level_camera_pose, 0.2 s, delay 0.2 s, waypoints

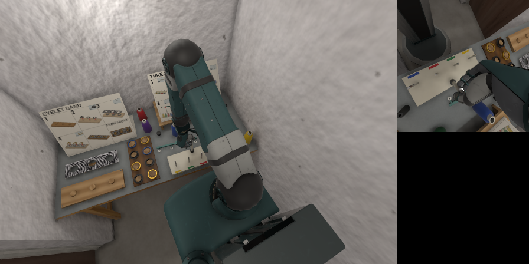R -40 868 463, 46 80 39, -60 60 -53, 13, tips 16 30 123, 21 61 126, 4 55 125. Base. Camera 1021, 0 86 52, 100 0 0
R490717366546580539440560447013t500500500i500500500m500500500 B500500500

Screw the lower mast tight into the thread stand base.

R490717366559580485423560519000t500512497i499488496m501495498
